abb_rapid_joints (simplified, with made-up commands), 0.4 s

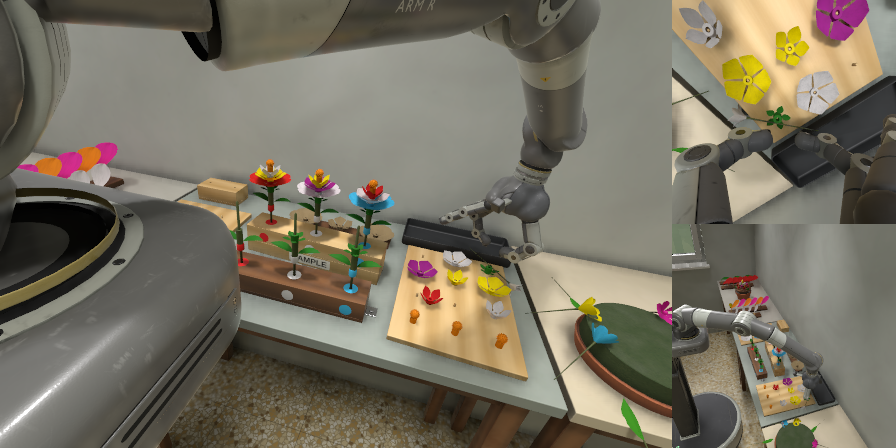R joints 43 74 16 49 -31 69 -101, 669 -416 74, 5 7 -100, 64 77 8, 26, tips 0 -26 158, 30 124 157, 0 24 160, -30 124 157. Torso joints 841. Base. Camera -23 -204 451, 85 20 -49, 27 -96 8
MoveAbsJ [42.6,73.8,15.5,48.7,-30.9,69.1,-101.1], v10, fine, tool0;
g_MoveTo 26.3;
Set_thumb [0.0,-25.9,157.8];
Set_index [30.3,124.2,157.3];
Set_middle [0.0,23.7,160.1];
Set_ring [-30.3,124.5,156.6];
Set_torso [841.1];
Set_base [0.0,0.0,0.0];

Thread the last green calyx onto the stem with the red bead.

MoveAbsJ [42.9,76.7,15.4,47.7,-30.5,66.8,-100.8], v100, fine, tool0;
g_MoveTo 26.4;
Set_thumb [0.0,-26.5,157.8];
Set_index [30.3,124.4,157.0];
Set_middle [0.0,23.8,160.0];
Set_ring [-30.3,124.5,156.5];
